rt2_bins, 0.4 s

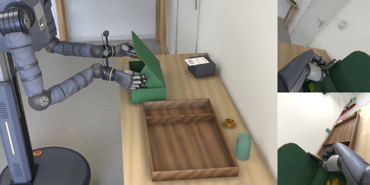R 582 -100 948, 92 37 -16, 37 -93 -5, 0, tips 15 40 125, 21 54 125, 5 55 126, -13 54 122, -27 53 109. L 567 182 946, 94 -30 -16, -30 -95 6, 6, tips 15 -35 124, 21 -55 126, 4 -56 125, -12 -56 122, -28 -51 109. Base. Camera 537 -1646 1786, 1 86 -51, 100 -2 -2

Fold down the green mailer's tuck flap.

0 128 128 128 128 128 128 255 128 128 128 128 128 128 128 128 128 128 128 128 128 128 128 99 138 134 137 128 127 168 128 135 128 128 117 128 128 117 128 128 118 128 128 114 128 128 128 128
